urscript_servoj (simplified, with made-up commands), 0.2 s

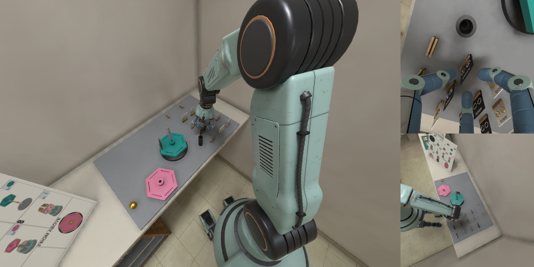R joints 8 17 112 6 39 -33, 441 -55 943, 7 3 -100, 94 34 8, 37, tips 0 -26 146, 23 13 146, -23 13 147. Torso joints 259. Base. Camera 39 176 1498, 52 -27 -81, -46 -89 0
servoj([0.1448, 0.2982, 1.9545, 0.1050, 0.6741, -0.5750])
rq_move(189)
set_thumb([0.000, -0.026, 0.146])
set_index([0.023, 0.013, 0.146])
set_middle([-0.023, 0.013, 0.147])
set_torso([0.259])
set_base([0.000, 0.000, 0.0000])

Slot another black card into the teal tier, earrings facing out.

servoj([0.1424, 0.2961, 1.9602, 0.1018, 0.6637, -0.5709])
set_thumb([0.000, -0.027, 0.146])
